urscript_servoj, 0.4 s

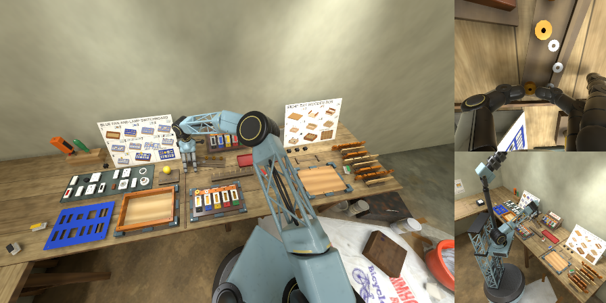R joints -47 70 46 67 -49 62 -126, 354 795 27, -1 -1 -100, -75 -66 2, 17, tips 0 -21 158, 30 112 167, 0 19 160, -30 112 167. Torso joints 539. Base. Head 35 52. Camera 1 254 862, 50 35 -79, 58 -82 0
servoj([-0.8246, 1.2265, 0.7963, 1.1622, -0.8527, 1.0906, -2.2038])
rq_move(227)
set_thumb([0.000, -0.021, 0.158])
set_index([0.030, 0.112, 0.167])
set_middle([0.000, 0.019, 0.160])
set_ring([-0.030, 0.112, 0.167])
set_torso([0.539])
set_base([0.000, 0.000, 0.0000])
set_head([0.6156, 0.9086])

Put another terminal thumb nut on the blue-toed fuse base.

servoj([-0.7901, 1.1292, 0.8196, 1.2564, -0.8222, 1.1071, -2.1843])
rq_move(252)
set_thumb([0.000, -0.017, 0.156])
set_index([0.030, 0.106, 0.170])
set_middle([0.000, 0.012, 0.157])
set_ring([-0.030, 0.110, 0.168])
set_head([0.6129, 0.9086])
